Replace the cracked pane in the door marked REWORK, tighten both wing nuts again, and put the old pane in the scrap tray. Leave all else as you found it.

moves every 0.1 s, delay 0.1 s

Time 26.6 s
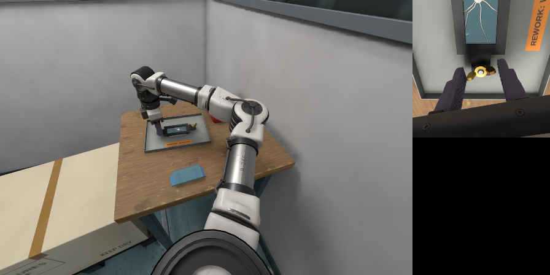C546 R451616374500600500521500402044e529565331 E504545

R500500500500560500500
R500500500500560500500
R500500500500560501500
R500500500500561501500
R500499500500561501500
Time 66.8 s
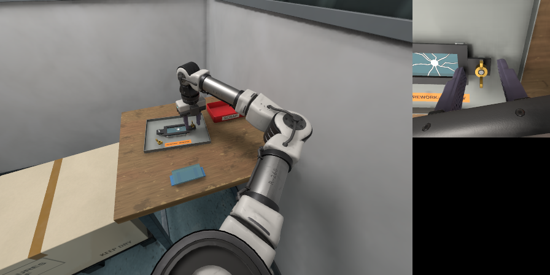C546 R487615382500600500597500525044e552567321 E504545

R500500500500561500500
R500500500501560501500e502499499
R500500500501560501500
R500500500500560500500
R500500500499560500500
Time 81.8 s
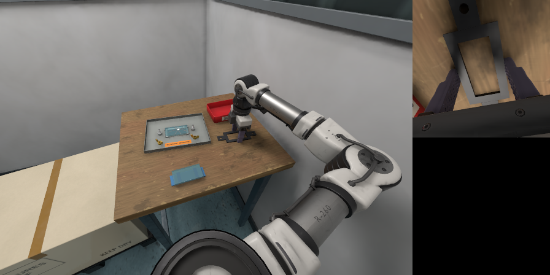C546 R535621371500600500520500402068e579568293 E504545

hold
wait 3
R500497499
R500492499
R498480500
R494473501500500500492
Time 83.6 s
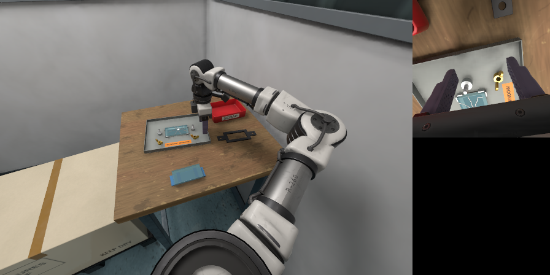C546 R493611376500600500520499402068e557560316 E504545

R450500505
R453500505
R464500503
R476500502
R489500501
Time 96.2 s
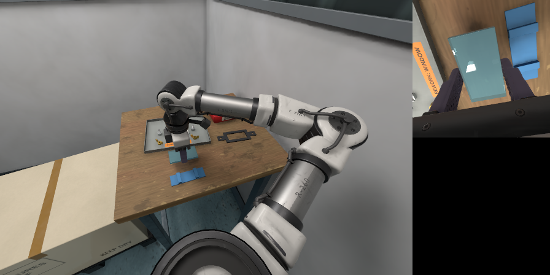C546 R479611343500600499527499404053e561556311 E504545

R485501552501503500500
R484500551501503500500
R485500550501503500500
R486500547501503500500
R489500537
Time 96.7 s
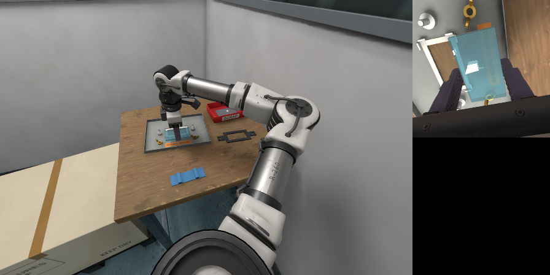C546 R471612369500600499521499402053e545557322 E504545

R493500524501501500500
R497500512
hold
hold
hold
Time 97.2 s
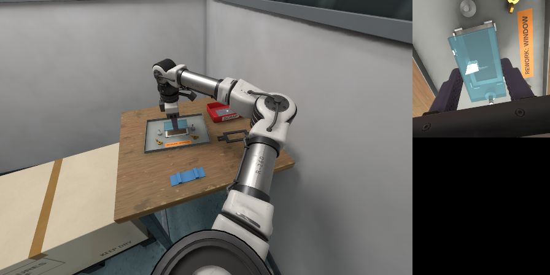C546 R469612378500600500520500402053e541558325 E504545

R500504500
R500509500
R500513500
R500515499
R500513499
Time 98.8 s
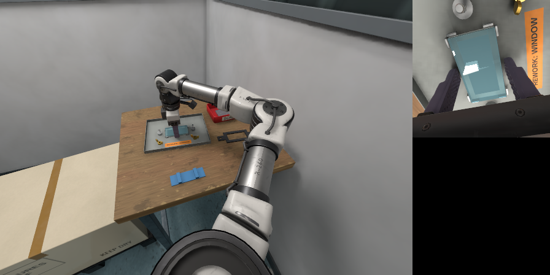C546 R468621378500600500519500402068e542562326 E504545

hold
hold
R500495500
R501489500
R503479500
R508474499500500500508
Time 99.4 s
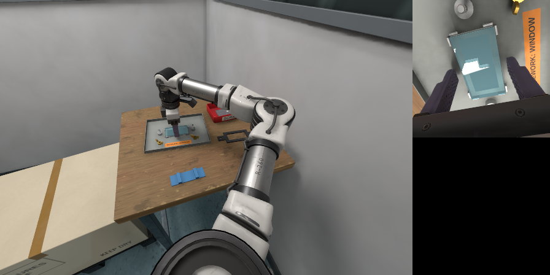C546 R469616378500600500519500402068e542560325 E504545

R522481498
R537492497
R547499495e534504480
R551500495
R553500495
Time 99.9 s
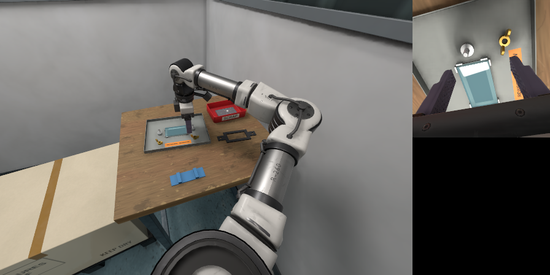C546 R488611376500600500519500402076e555558316 E504545

R553500495
R554500495
R553500495
R553500495
R553500494
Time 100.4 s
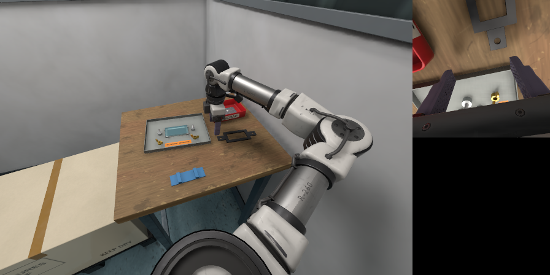C546 R516611373500600500519500402076e571559302 E504545

R550501495
R544502496
R530507497
R515511498
R505508500
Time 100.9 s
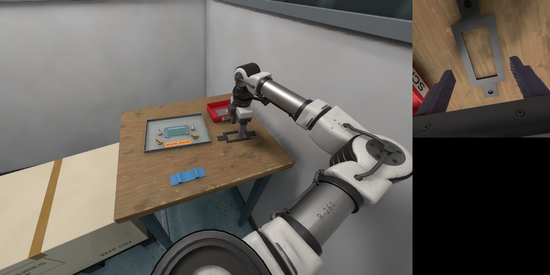C546 R535613371500600500519500402076e578562292 E504545

R501503500
hold
hold
R500507500
R500514501
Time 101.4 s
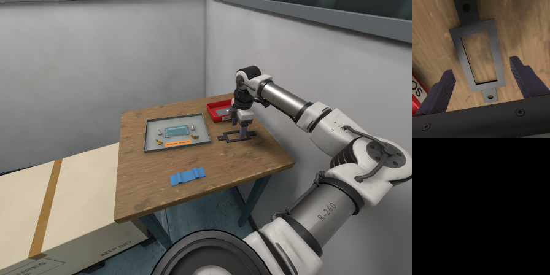C546 R535615371500600500519500402076e578562292 E504545

R500518501
R500516500500499500500
R500510500
R500503500500500500500
hold
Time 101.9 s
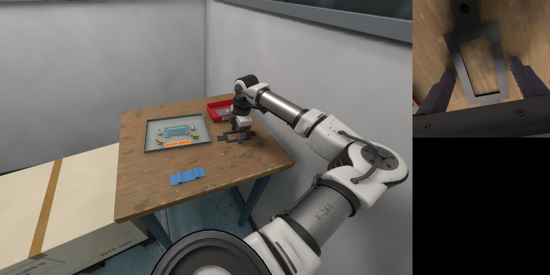C546 R535621371500600500520500402076e579565292 E504545

R500500500500500500460
R500500500500500500460
R500500500500500500460
hold
R500500500500500500460
R500500500500500500490
R500500500500500500490
R500500500500500500490
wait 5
R500497500
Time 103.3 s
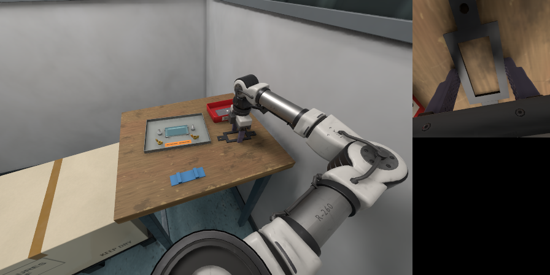C546 R535621371500600500520500402061e579565293 E504545

R500493500
R499480500
R497468500
R484469501
R470479503
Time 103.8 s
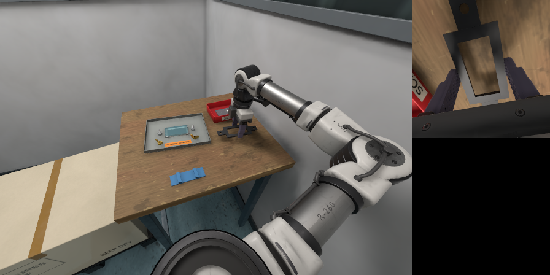C546 R533610371500600500520500402061e577560294 E504545

R456491505
R448497506
R445500505
R445500505
R445500506
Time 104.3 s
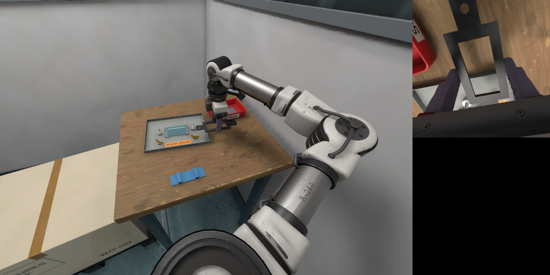C546 R507608374501600500520500402061e566557307 E504545

R444499506
R444500506
R446500505
R448500505
R453500505
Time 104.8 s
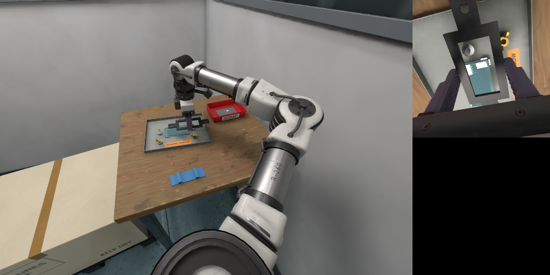C546 R478608377501600500520500402061e547556321 E504545

R467505503
R483510502
R495508501500500501500
hold
hold
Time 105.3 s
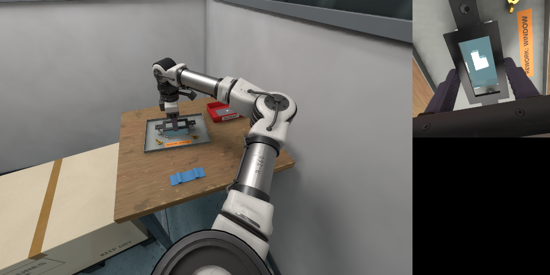C546 R469611378500600500520500402061e541557325 E504545

hold
hold
R499503499
R499506498
R499508499
R500509500
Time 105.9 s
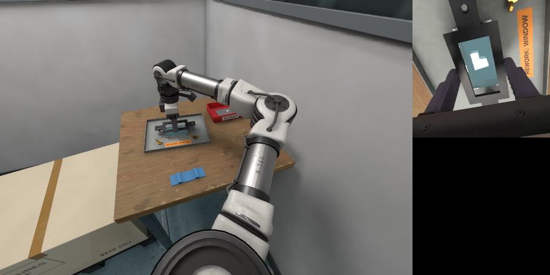C546 R468613378500600500520500402061e541558325 E504545

R500510500
R500510500
R500509500
R500507500
R500504500
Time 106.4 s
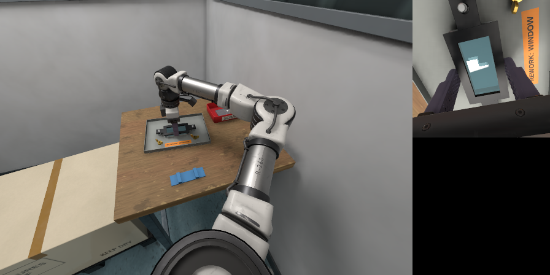C546 R468618378500600500520500402061e541560325 E504545

hold
hold
R500501500500500500515
hold
hold
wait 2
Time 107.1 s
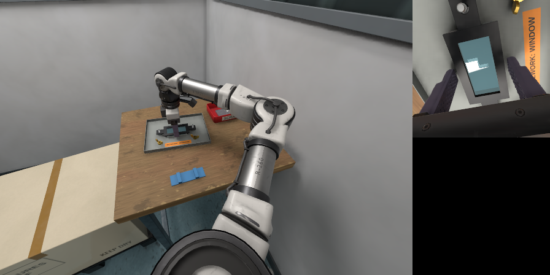C546 R468618378500600500520500402076e541561325 E504545

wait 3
R500496500
R500490500
R502481499500501500500
R507475496500504500460
R520481490500512500460
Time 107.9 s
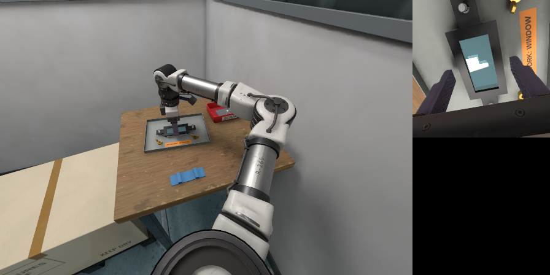C546 R469613377500600500519500402076e542557324 E504545

R533492484500519500460
R541499481500524500500e537497476
R541501480500524500472
R530503485500517500500
R517505492499510500500
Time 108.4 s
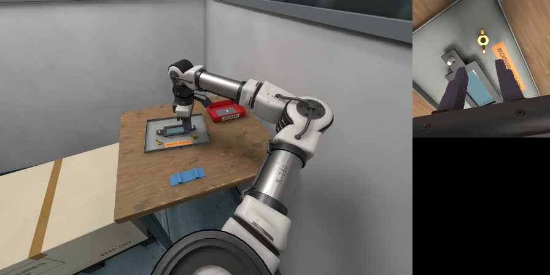C546 R487610369500600501483501402036e559555313 E504545

R506504497
R502502499
R500500500500500500500
R500500500
hold
hold
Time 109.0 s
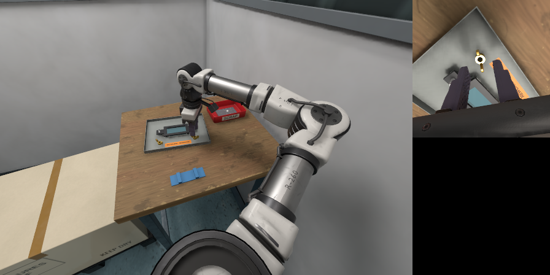C546 R489611367500600500477500403032e560555312 E504545

R500504500
R501510501500501500500
R501517501
R501521501
R501519500
R500513500
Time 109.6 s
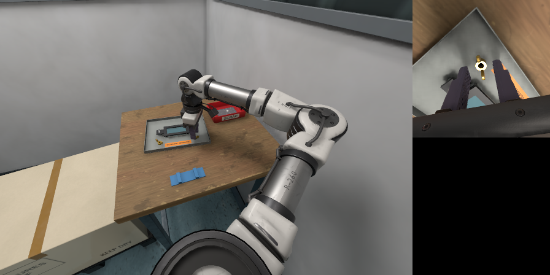C546 R490618368500600500476500403032e561559312 E504545

R500507500
hold
hold
R500499500500500500468
hold
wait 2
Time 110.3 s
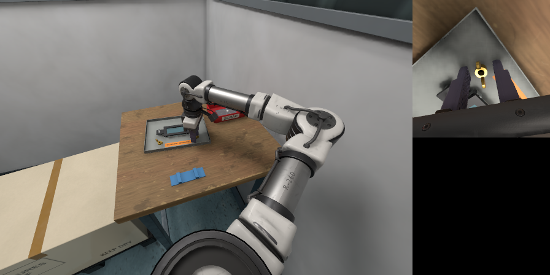C546 R490621368500600500476500403032e561560312 E504545

hold
hold
hold
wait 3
R500494500
R500487500
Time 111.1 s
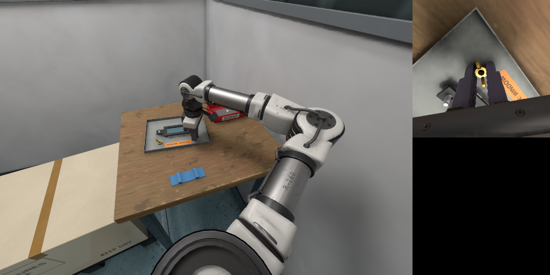C546 R490621368500600500476500403015e561559312 E504545

R500479501500498500500
R500476503500495500500
R498482508500484500500
R497491514500471499500
R495498520500460500500
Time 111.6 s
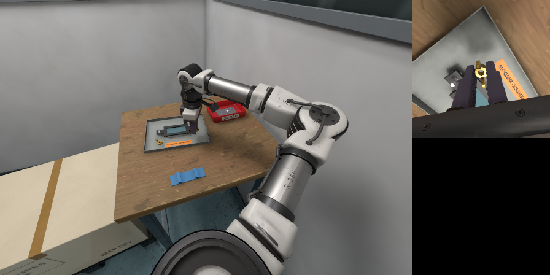C546 R489611370500600500492500400015e558556314 E504545

R495500522500455500500
R495500521500456500500
R496500519501460500500
R497502514501472500500
R498503508500484500500
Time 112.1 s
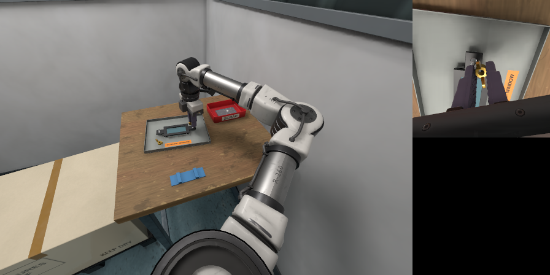C546 R487611381500600500562500421015e552561319 E504545

R499502503500493499500
hold
hold
hold
R501502500
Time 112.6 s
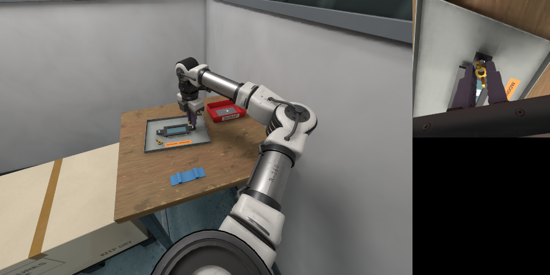C546 R486612382500600500569500428015e551561320 E504545

R501504499
R501507499
R500508500
R500507500
R500507500
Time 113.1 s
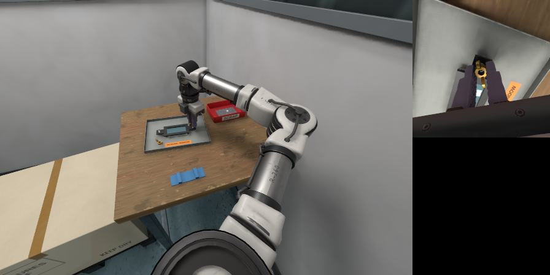C546 R487615382500600500569500428015e552562320 E504545

hold
hold
R500501500500524501500
R500501500500548501500
R500501500500559500500
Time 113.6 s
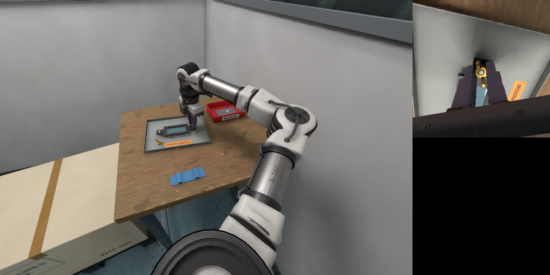C546 R487616382500600500542500409015e552562320 E504545

R500501500500560500500
R500501500500560501500
R500501500500560501500
R500501500500560500500
R500501500500560500500
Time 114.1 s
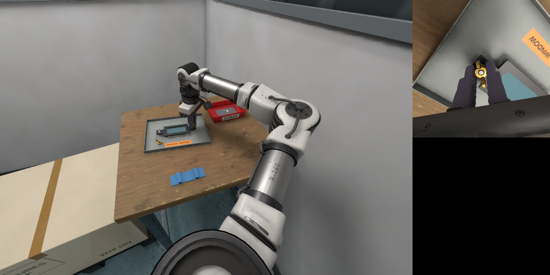C546 R487616382500600500439500421015e551557319 E504545

R500501500500560500500
R500501500500560500500e500494498
R500501500500560500500
R500501500500560500500
R500501500500560500500
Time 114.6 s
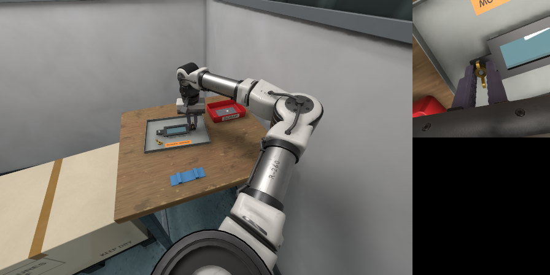C546 R487616382500600500402500517015e550553318 E504545

R500501500500560501500
R500501500501559501500
R500501500500559500500
R500501500500560500500e500500500
R500501500500560500500
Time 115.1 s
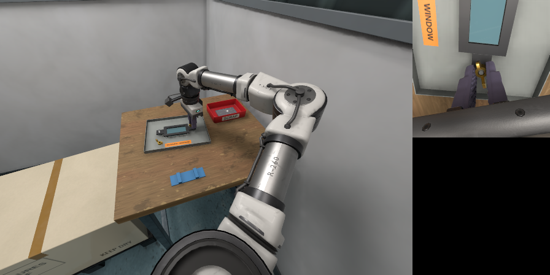C546 R487616382500600500469500595015e549548317 E504545

R500501500500560501500
R500501500500556501529e497491498
R500501500500536500500
R500501500500514500500
hold
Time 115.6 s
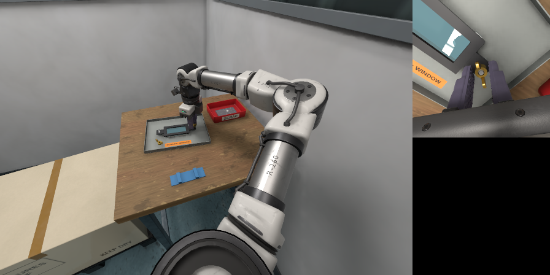C546 R487616382500600500543500590036e548545317 E504545

hold
hold
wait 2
R500499500500478500500
R500499500500456500500
R500499500500446500500
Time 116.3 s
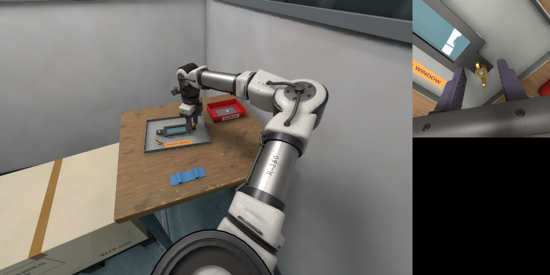C546 R487616382500600500523500597044e549547317 E504545

R500499500500445499500
R500500500500445499500
R500500500500445500500
R501501500500445500500
R500500500500445500500
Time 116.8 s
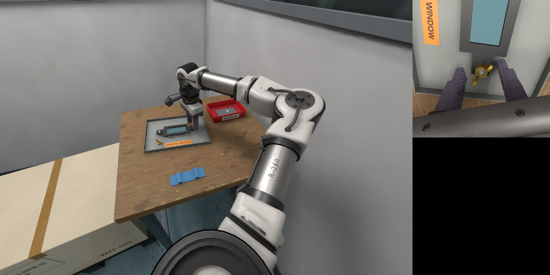C546 R487616382500600500431500572044e551553318 E504545

R500500500500445500500
R500500500500445500500
R501500500501445499500
R500500500500445500500
R500500500500445500500
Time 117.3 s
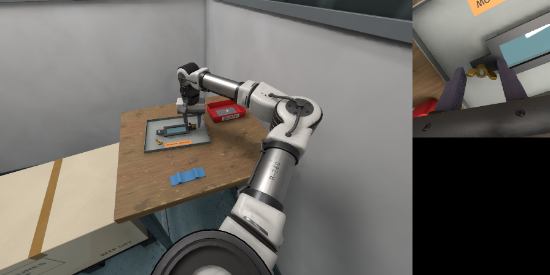C546 R487616382500600500402500481044e552557319 E504545

R500501500500449500460
R500500500500468500460
R500500500500488500460
hold
R500500500500500500472
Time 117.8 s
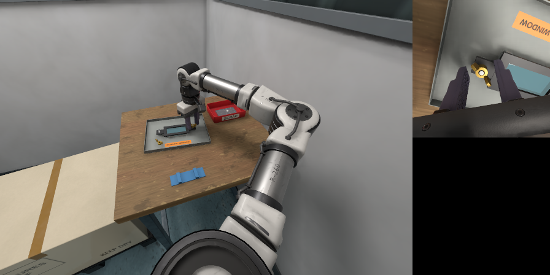C546 R487616381500600500429500429021e552560319 E504545

hold
R500500500500504500500
R500500500500523500500e500500500
R500500501500543500500
R500500501500554500500
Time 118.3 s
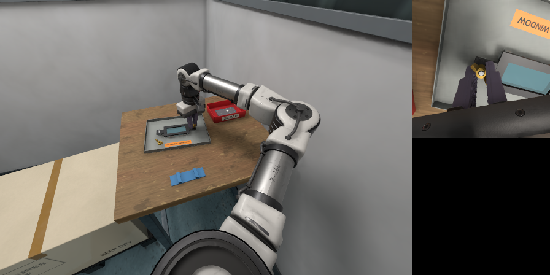C546 R487616381500600500415500447014e552559319 E504545

R500500501500556500500
R500500500500556500500
R500500500500556500500
R500500500500556500500
R501500500500557500500
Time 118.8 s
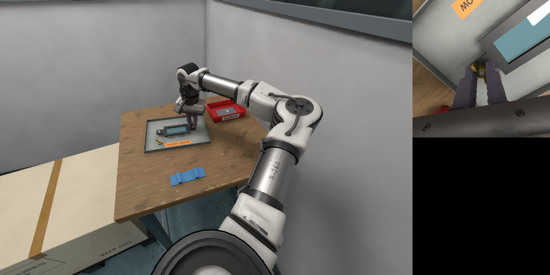C546 R487616382500600500410500543014e551554318 E504545

R501500500500557500500
R501500500500556500500
R501500500501556501500
R501500500501556501500e499491497
R501500500500556500500
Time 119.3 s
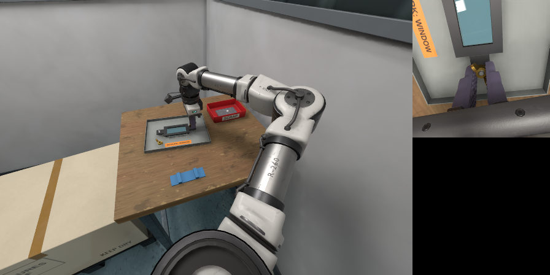C546 R487616382500600500490500599014e549548317 E504545

R501500500500553500530
R501500500500534500500
R501500500500513500500
hold
hold
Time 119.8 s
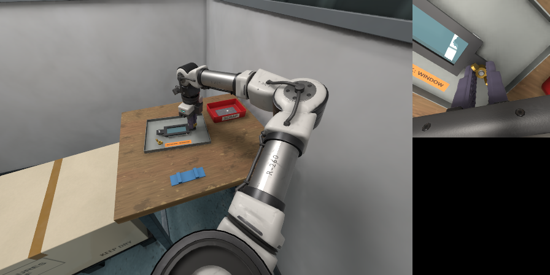C546 R487616382500600500549500587030e548545316 E504545

hold
hold
hold
R499500499500476500500
R500500499500452500500
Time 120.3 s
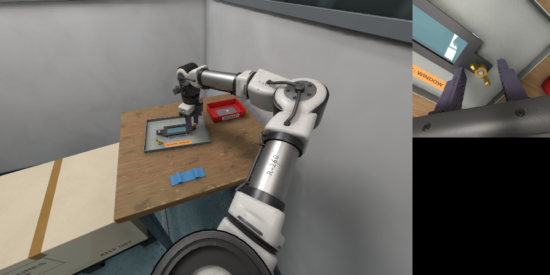C546 R487616382500600500537500593044e548546317 E504545

R500500500500441500500
R500500500500440499500
R500500500500439499500
R500500500500439500500
R501500500500440500500
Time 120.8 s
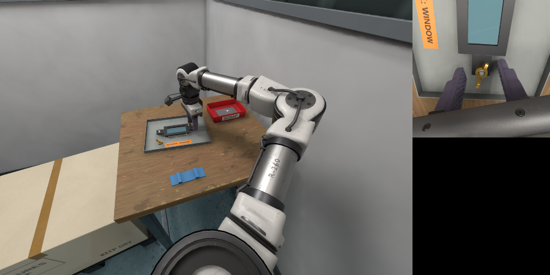C546 R487616381500600500435500576044e551552318 E504545

R500500500500440499500
R500500500500440499500
R500500500500440500500
R501500500500440500500
R500500500500440500500
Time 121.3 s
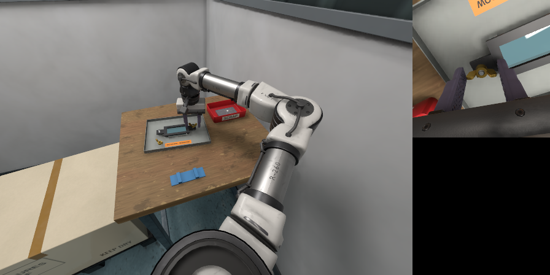C546 R487616381500600500403500477044e552557319 E504545

R499500500500440500500
R499501500500440500500
R500500500500440499500
R500500500500440499500
R500500500500439500500
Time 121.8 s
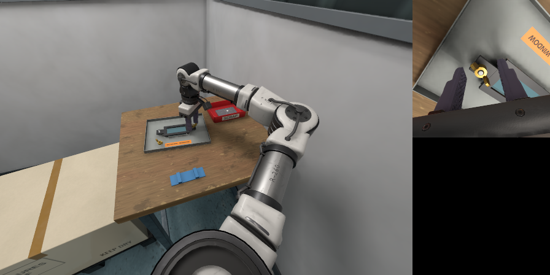C546 R487616381500600500475500403044e552561320 E504545

R500500500500439500500
R501500500500440500500
R500500500500440500500
R500500500500440499500
R500500500500440499500
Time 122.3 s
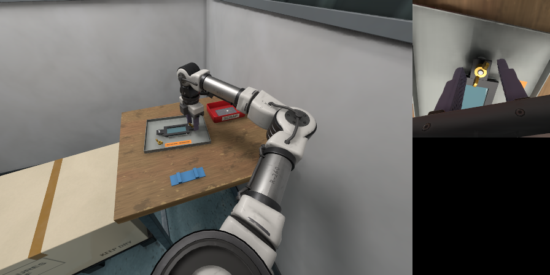C546 R487616381500600500575500433044e552565320 E504545

R500500500500440500500
R500500500500440500500e501510501
R500500500500440499500
R500500500500442499500
R500501500500455500500
